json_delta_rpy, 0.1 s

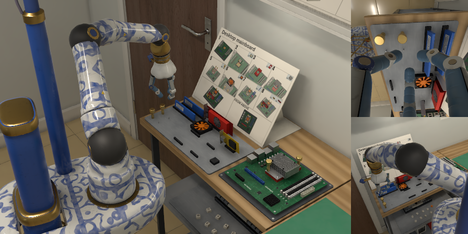R 379 405 105, 7 2 -100, 95 -31 6, 28, tips 0 -22 146, 19 11 146, -19 11 146. Base. Camera -156 -1246 1212, 27 77 -57, 94 -35 -4

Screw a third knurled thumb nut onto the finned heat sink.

{"arm": {"position": {"x": -3.4, "y": 5.5, "z": -3.7}, "rotation": {"roll": -0.4, "pitch": 1.0, "yaw": 0.7}, "grip": 0.20}}
